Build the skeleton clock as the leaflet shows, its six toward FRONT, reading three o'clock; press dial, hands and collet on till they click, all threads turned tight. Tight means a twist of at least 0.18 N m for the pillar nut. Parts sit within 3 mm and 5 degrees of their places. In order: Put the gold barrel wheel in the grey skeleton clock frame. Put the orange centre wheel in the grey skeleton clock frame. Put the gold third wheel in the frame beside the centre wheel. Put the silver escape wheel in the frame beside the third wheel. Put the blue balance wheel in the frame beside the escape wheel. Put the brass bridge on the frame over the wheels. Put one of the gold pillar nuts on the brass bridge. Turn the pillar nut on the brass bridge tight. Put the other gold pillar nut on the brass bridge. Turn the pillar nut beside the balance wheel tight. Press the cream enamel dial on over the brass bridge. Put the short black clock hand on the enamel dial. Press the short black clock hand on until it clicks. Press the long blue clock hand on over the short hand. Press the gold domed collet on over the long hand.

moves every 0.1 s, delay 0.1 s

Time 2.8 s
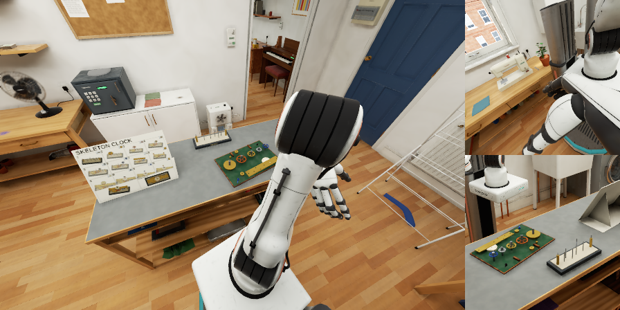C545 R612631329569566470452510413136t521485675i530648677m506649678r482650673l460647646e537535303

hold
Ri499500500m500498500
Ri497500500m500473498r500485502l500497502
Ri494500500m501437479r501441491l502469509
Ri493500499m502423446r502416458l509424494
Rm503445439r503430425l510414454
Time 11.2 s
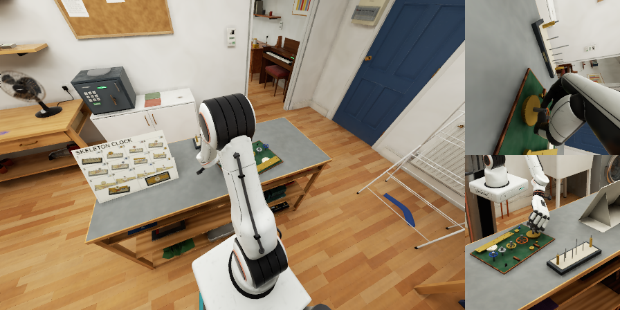C545 R504683417560579514477500597000t525551654i526580656m509561601r486557590l470556581e503545323

Rt500505498m500500496r500500496
Rm500500496r500501496l500501497
Rm500500496r500501496l500501497
Ri500495498m500500496r499501496l500501497
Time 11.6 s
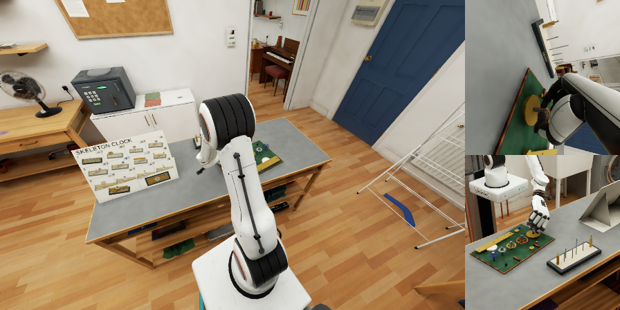C545 R504683417560579514477500597000t525551654i526580656m509562596r486557585l470558577e503545323

Rm500500496r499501496l500501497
R501494499
R501486499m500501497r500502498l500501498
R498478503
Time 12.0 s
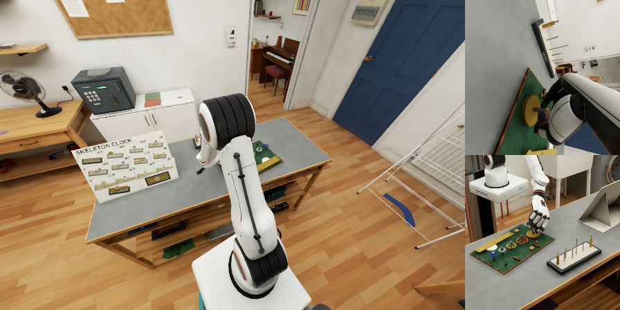C546 R504682417560579514477500597000t524551654i526580656m509562591r486558581l469559574e504544321

R493473508m500502498r500502498
R485475517500499500500
R477481527500498500500
R472487534500497500500
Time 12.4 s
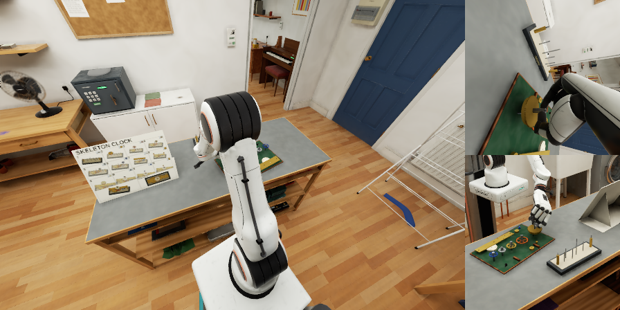C545 R499672423560579515475500597000t524551654i526579656m509564589r486560580l469560573e504543319

R470490537500497500500
R469491537501496501500
R469491537501495501500
R469490538501495501500
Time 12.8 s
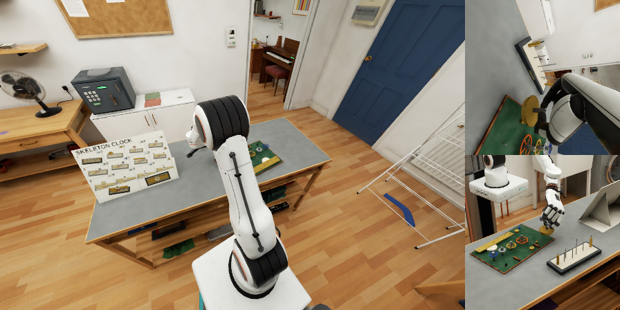C545 R486668439559579517471501596000t524551654i526579656m509564589r486560580l469560573e498550327

R469490538501495501500
R469490538502495501500
R469490537502495501500
R470490537501495501500
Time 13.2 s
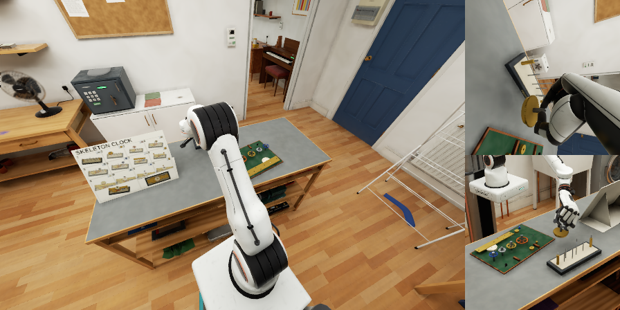C546 R472664455558579521465501594000t524551654i526579656m509564589r486560580l469560573e493559335

R471490536501496501500
R473492533502497501500
R477493528502497501500
R482496522
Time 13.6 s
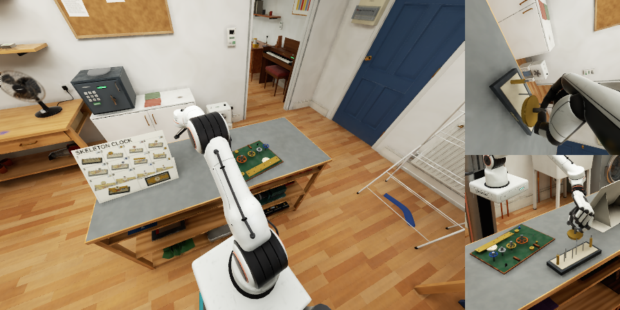C546 R460661470557579523461501592000t524551654i526579656m509564589r486560580l469560573e487571343

R488500516502498500500
R493503510
hold
hold
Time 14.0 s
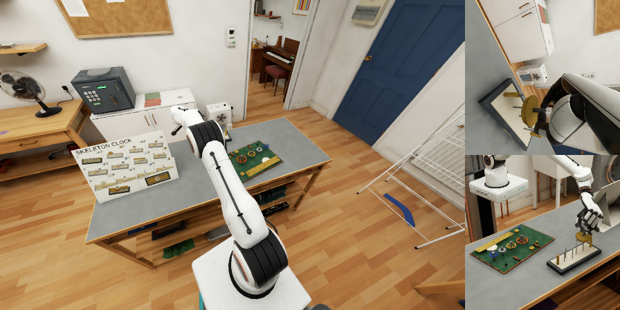C546 R455662476556579525459501591000t524551654i526579656m509564589r486560580l469560573e485577346

hold
hold
R503499503
R504499506
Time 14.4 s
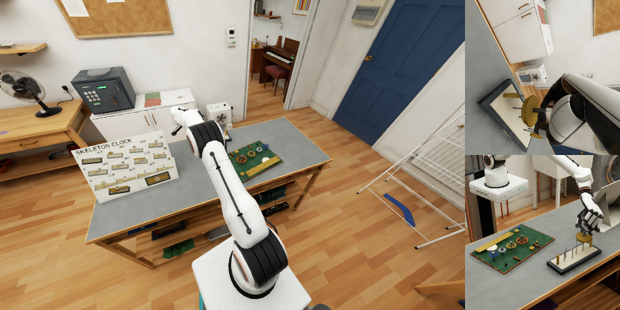C546 R455662477556579526459500591000t524551654i526579656m509564589r486560580l469560573e485577346

R504500504
hold
hold
hold
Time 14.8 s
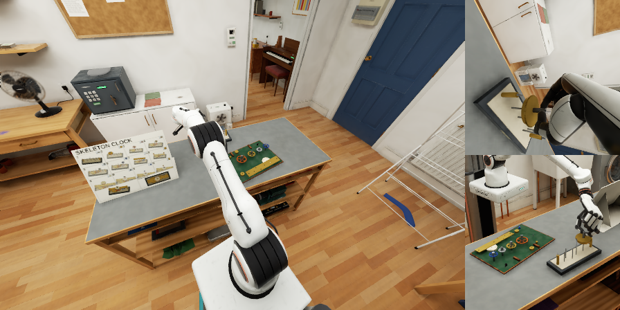C546 R456662478556579526459500591000t524551654i526579656m509564589r486560580l469560573e486578347

hold
hold
R500500499
R499502499
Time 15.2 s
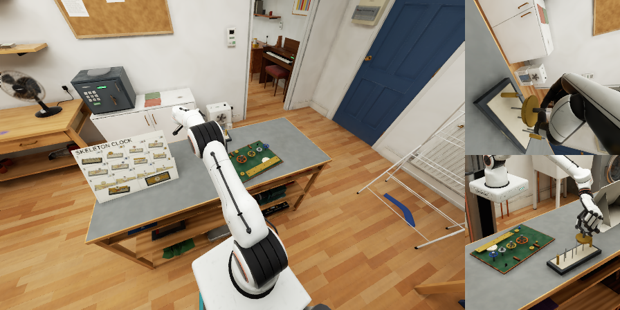C546 R456662478556579526459500591000t524551654i526579656m509564589r486560580l469560573e486578347

R499504499
R500504499
R501504499
R501504499
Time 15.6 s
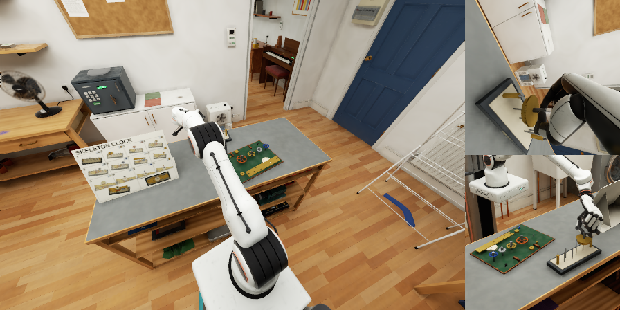C546 R455664478556579526459500591000t524551654i526579656m509564589r486560580l469560573e485579347

R501505498
R501498499
R501498500
hold
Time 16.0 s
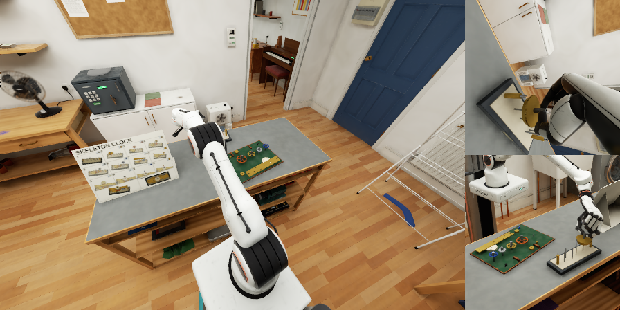C546 R455664478556579526459500591000t524552654i526579656m509564589r486560580l469560573e485579348

R501499499
hold
hold
R501496500
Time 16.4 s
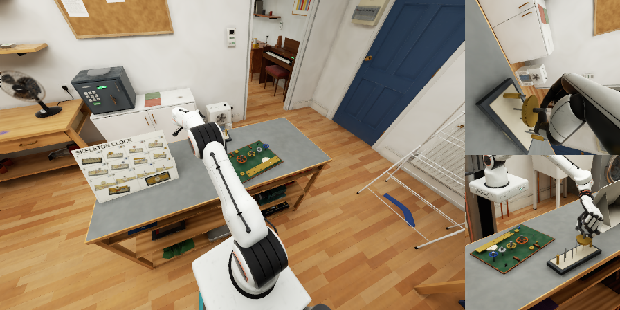C546 R455665478556579526459500591000t524552654i526579656m509564589r486560580l469560573e485579347

R501493500
hold
R500496499
hold
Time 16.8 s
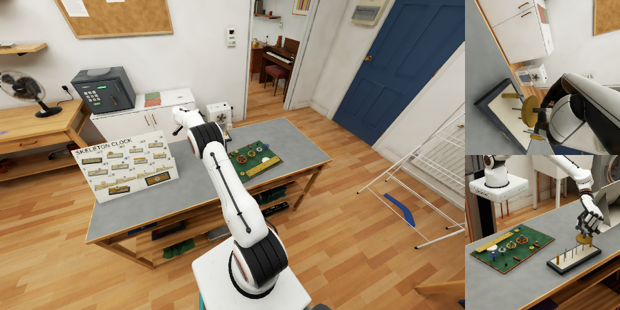C546 R455663479556579526459500591000t524552654i526579656m509564589r486560580l469560573e485579347

hold
hold
R501499499
R502500499
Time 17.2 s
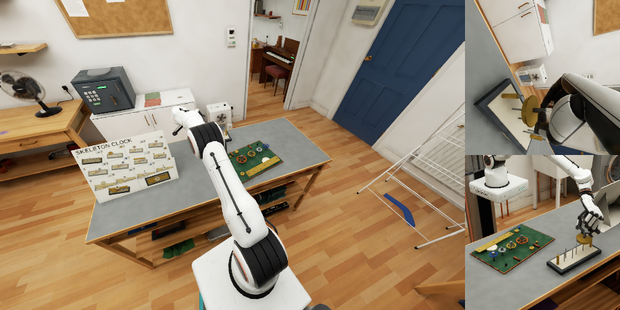C546 R455663479556579526459500591000t524552654i526579656m509564589r486560580l469560573e485579347

R502502499
R501504499
R501505499
R501504498
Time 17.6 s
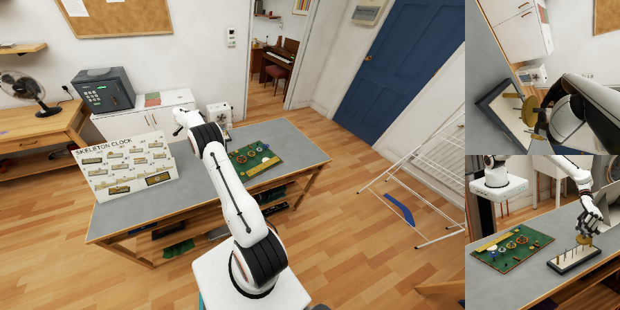C546 R456665479556579526459500591000t524552654i526579656m509564589r486560580l469560573e485579348

R501504497
R501504497
R501504498
R501504498
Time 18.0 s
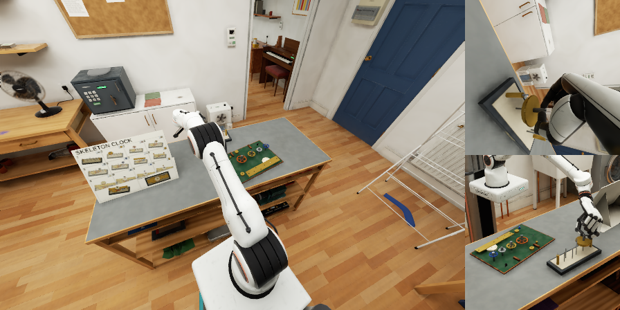C546 R456667478556579526459500591000t524551654i526580656m509564589r486560580l469560573e485579348

R501505498
R500505499
R500504499
R500504499
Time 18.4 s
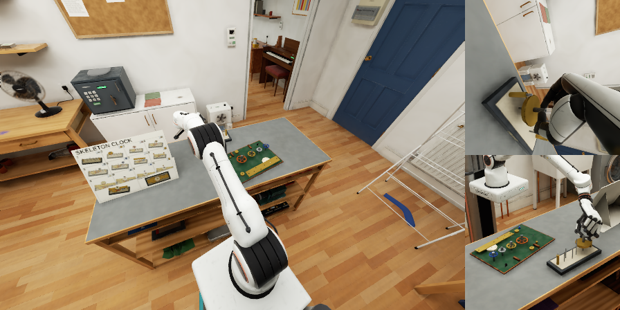C546 R456670478556579526459500591000t524551654i526580656m509564589r486560580l469560573e485581348

R501504499
R501504499
R501504499
R500504499
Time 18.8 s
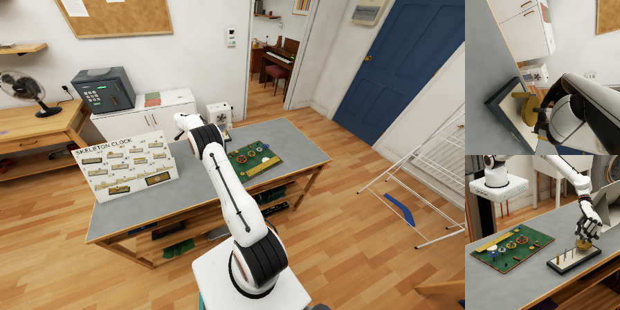C546 R456672478556579526459500591000t524551654i526580656m509564589r486560580l469560573e485581348

R500505499
R501505499
R501504499
R500504499
